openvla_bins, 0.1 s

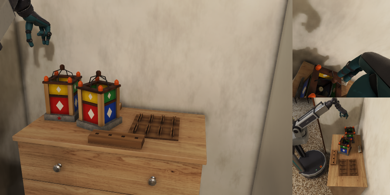R -463 -236 1179, -2 95 32, 48 -27 84, 59, tips 15 10 122, 24 85 123, 6 85 123, -9 32 78, -18 32 70. Base. Camera 1492, 3 -95 -33

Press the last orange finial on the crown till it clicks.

done
